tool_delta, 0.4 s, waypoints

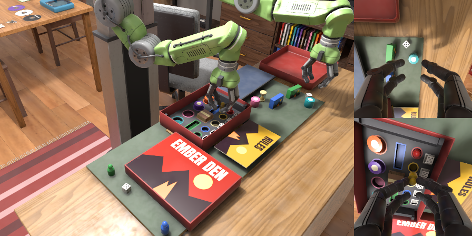R 155 645 861, -4 100 -4, 86 1 -51, 11, tips 18 -14 147, 18 14 146, -18 13 146, -18 -13 146. L 525 618 981, 0 100 0, 69 0 -72, 34, tips 18 25 147, 18 -25 147, -18 -25 146, -18 26 146. Base. Camera 1546, 0 63 78, 100 0 0

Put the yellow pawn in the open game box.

R515501524499501500498t500501500i500499501m500500500r500500500 L500500500500500500501t500500500i500499500m500500500r500500500 B500500500
